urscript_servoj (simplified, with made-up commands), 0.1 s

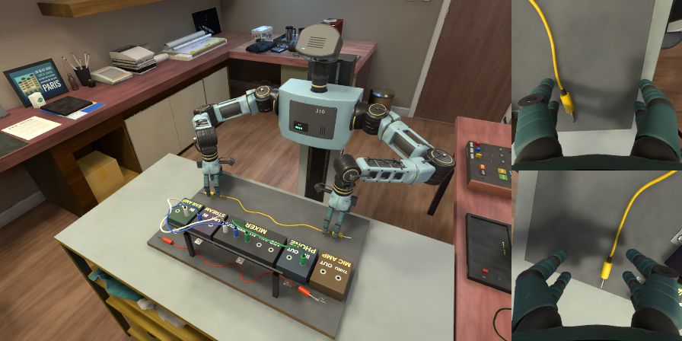R joints 68 55 -61 104 81 -104 17, 471 -259 55, -1 0 -100, 89 46 -1, 80, tips 19 -48 131, 19 48 131, -19 48 131, -19 -48 131. L joints 71 57 -68 116 83 -100 53, 425 218 41, 0 0 -100, -100 6 0, 112, tips 19 66 131, 19 -66 131, -19 -67 131, -19 66 131. Torso joints 572. Base. Camera 1132 319 777, -68 -40 -61, -48 88 -4
right: servoj([1.1927, 0.9644, -1.0562, 1.8172, 1.4105, -1.8148, 0.2993])
right: rq_move(73)
right: set_thumb([0.019, -0.048, 0.131])
right: set_index([0.019, 0.048, 0.131])
right: set_middle([-0.019, 0.048, 0.131])
right: set_ring([-0.019, -0.048, 0.131])
left: servoj([1.2414, 1.0028, -1.1915, 2.0314, 1.4571, -1.7372, 0.9214])
left: rq_move(0)
left: set_thumb([0.019, 0.066, 0.131])
left: set_index([0.019, -0.066, 0.131])
left: set_middle([-0.019, -0.067, 0.131])
left: set_ring([-0.019, 0.066, 0.131])
set_torso([0.572])
set_base([0.000, 0.000, 0.0000])

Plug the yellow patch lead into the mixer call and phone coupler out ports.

right: set_middle([-0.019, 0.048, 0.132])
right: set_ring([-0.019, -0.048, 0.132])
left: servoj([1.2714, 0.9666, -1.1798, 1.9771, 1.4703, -1.7678, 0.9028])
left: set_middle([-0.019, -0.066, 0.131])
